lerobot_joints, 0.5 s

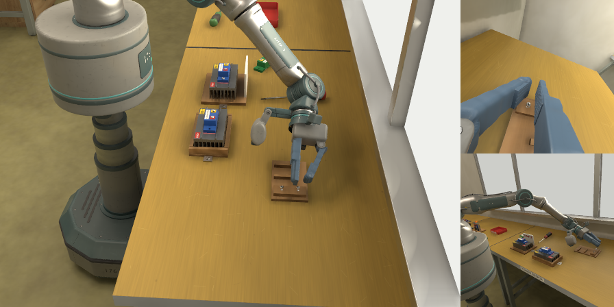R joints 27 82 51 -85 56 -59, 649 -548 844, -5 -90 -44, -100 2 9, 12. Torso joints 243. Base. Camera 579 -1503 1666, -8 78 -62, 100 9 -1
{"j1.pos": 27.2, "j2.pos": 82.4, "j3.pos": 50.8, "j4.pos": -85.3, "j5.pos": 55.8, "j6.pos": -59.3, "grip.pos": 14, "t1.pos": 242.7, "forward.pos": 0.0, "left.pos": 0.0, "turn_left.pos": 0.0}

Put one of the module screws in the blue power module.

{"j1.pos": 27.3, "j2.pos": 83.7, "j3.pos": 50.2, "j4.pos": -85.9, "j5.pos": 55.6, "j6.pos": -58.5, "grip.pos": 14, "t1.pos": 242.7, "forward.pos": 0.2, "left.pos": 0.1, "turn_left.pos": 0.0}
